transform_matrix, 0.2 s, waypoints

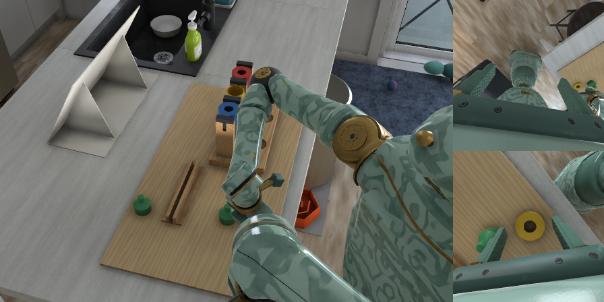R 237 -340 966, -25 -11 -96, -37 93 -1, 79. L 435 49 1297, 0 0 -100, 0 -100 0, 110. Base. Camera 599 312 1983, -28 -64 -71, -92 40 0
right matrix: -0.895 -0.368 -0.252 0.237 -0.352 0.930 -0.108 -0.340 0.274 -0.008 -0.962 0.966; gripper: 0.079
left matrix: 1.000 0.001 0.000 0.435 0.001 -1.000 0.000 0.049 0.000 0.000 -1.000 1.297; gripper: 0.110
base: 0.000 0.000 0.000

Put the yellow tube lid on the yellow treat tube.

right matrix: -0.898 -0.368 -0.242 0.237 -0.353 0.930 -0.103 -0.339 0.263 -0.007 -0.965 0.957
